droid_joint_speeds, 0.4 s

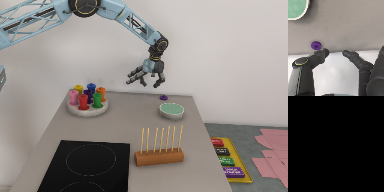R joints -2 60 24 67 -5 50 -144, 892 292 115, 3 30 -95, -94 33 7, 38, tips 0 -32 176, 30 123 158, 0 29 178, -30 124 157. Torso joints 661. Camera 452 -1009 687, 27 86 -43, 96 -27 7

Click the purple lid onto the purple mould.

[-0.09, 0.49, 0.07, -0.88, 0.02, 0.31, -0.10, 0.75, 0.000, 0.000, 0.000, 0.000, 0.000, 0.000, 0.000, 0.000, 0.000, 0.000, 0.000, 0.000, 0.000]
